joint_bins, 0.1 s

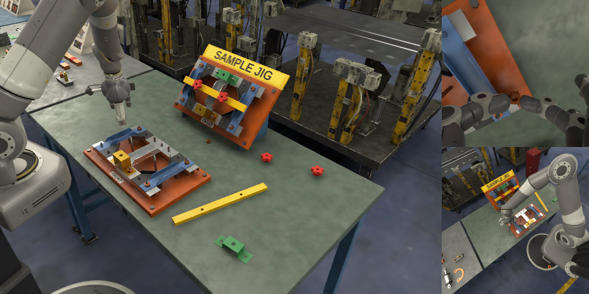R joints 27 40 48 117 -57 43 -7, 543 122 101, 8 6 -100, 69 71 10, 12, tips 0 -19 158, 30 95 176, 0 16 160, -30 96 176. Torso joints 838. Base. Camera -243 -761 812, 69 40 -60, 50 -86 1

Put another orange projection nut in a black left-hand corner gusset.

134 119 132 144 130 119 136 0 128 128 128 128 128 128 128 128 128 128 128 128 128 128 128 128
